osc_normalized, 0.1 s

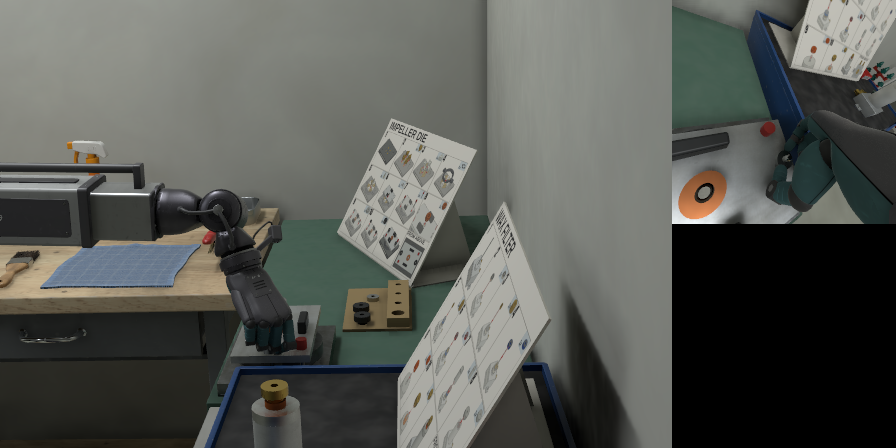R 516 -414 963, 2 17 -99, 6 -98 -17, 7, tips 18 28 104, 18 65 104, 7 34 78, -9 30 72, -17 31 63. Base. Camera -135 -1651 1573, 51 81 -28, 84 -54 -4

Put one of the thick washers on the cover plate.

[0.000, 0.000, 0.000, 0.000, 0.000, 0.000, 0.70, -0.006, -0.016, 0.006, -0.012, 0.034, 0.000, 0.000, 0.000, 0.013, 0.003, 0.000, 0.009, 0.000, 0.000, 0.000, 0.000, 0.000, 0.000]
